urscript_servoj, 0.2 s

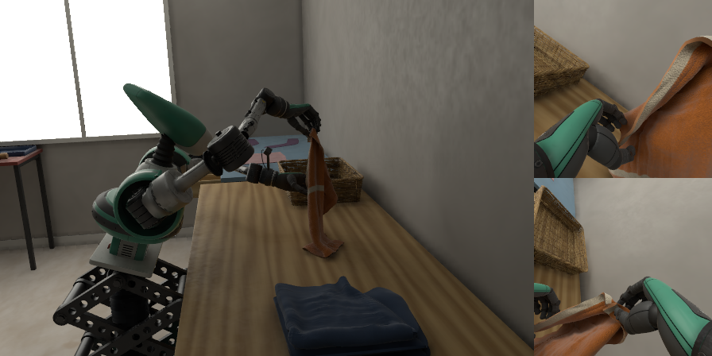R joints 143 19 -87 88 73 -59 24, 613 93 1126, 59 -3 -81, 54 76 37, 0, tips 21 46 121, 21 65 127, 4 57 125, -12 53 122, -27 56 109. L joints 98 68 -83 130 16 -50 153, 616 120 919, 57 -75 -35, -80 -60 0, 40, tips 15 -20 124, 21 -74 125, 4 -75 125, -12 -75 122, -27 -77 109. Torso joints 102. Base. Camera 340 -1576 1393, 7 97 -24, 100 -8 -4
servoj([2.5020, 0.3261, -1.5244, 1.5373, 1.2781, -1.0269, 0.4146]) # right
rq_move(255) # right
set_thumb([0.021, 0.046, 0.121]) # right
set_index([0.021, 0.065, 0.127]) # right
set_middle([0.004, 0.057, 0.125]) # right
set_ring([-0.012, 0.053, 0.122]) # right
set_little([-0.027, 0.056, 0.109]) # right
servoj([1.7105, 1.1924, -1.4429, 2.2726, 0.2842, -0.8659, 2.6682]) # left
rq_move(149) # left
set_thumb([0.015, -0.020, 0.124]) # left
set_index([0.021, -0.074, 0.125]) # left
set_middle([0.004, -0.075, 0.125]) # left
set_ring([-0.012, -0.075, 0.122]) # left
set_little([-0.027, -0.077, 0.109]) # left
set_torso([0.102])
set_base([0.000, 0.000, 0.0000])

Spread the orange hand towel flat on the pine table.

servoj([2.5021, 0.3260, -1.5240, 1.5371, 1.2790, -1.0272, 0.4137]) # right
set_thumb([0.019, 0.069, 0.109]) # right
set_index([0.020, 0.041, 0.118]) # right
set_middle([0.004, 0.050, 0.121]) # right
set_ring([-0.012, 0.054, 0.122]) # right
servoj([1.7104, 1.1643, -1.4397, 2.2509, 0.2852, -0.8742, 2.6656]) # left
set_thumb([0.015, -0.019, 0.124]) # left
